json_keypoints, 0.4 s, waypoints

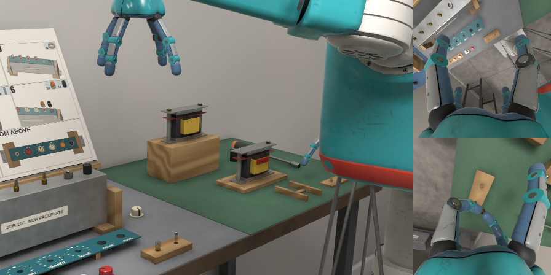R 272 -436 900, 0 0 -100, 78 -63 0, 5, tips 0 -9 111, 88 0 115, 0 9 111, -89 0 115. L 435 174 1190, 0 0 -100, 0 -100 0, 126, tips 0 73 123, 73 0 123, 0 -73 123, -73 0 123. Base. Camera -132 969 1324, 47 -85 -25, -87 -49 3
{"right": {"points": [272.0, -436.1, 1019.6, 262.3, -428.4, 899.6, 282.0, -444.2, 899.6], "thumb": [0.0, -9.1, 111.2], "index": [88.1, 0.0, 114.6], "middle": [0.0, 9.5, 111.0], "ring": [-88.7, 0.0, 114.7]}, "left": {"points": [435.4, 173.7, 1310.1, 435.4, 100.7, 1190.1, 435.3, 246.8, 1190.1], "thumb": [0.0, 72.7, 123.1], "index": [72.8, 0.0, 123.1], "middle": [0.0, -72.8, 123.1], "ring": [-72.8, 0.0, 123.1]}, "base": [0.0, 0.0, 0.000]}

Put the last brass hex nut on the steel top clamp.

{"right": {"points": [347.3, -363.4, 1062.4, 336.9, -361.5, 942.4, 357.8, -365.4, 942.4], "thumb": [0.0, -7.0, 110.2], "index": [87.8, 0.0, 114.8], "middle": [0.0, 6.9, 109.4], "ring": [-88.6, 0.0, 114.8]}, "left": {"points": [436.0, 173.9, 1309.8, 436.0, 100.9, 1189.8, 435.8, 247.0, 1189.8]}}
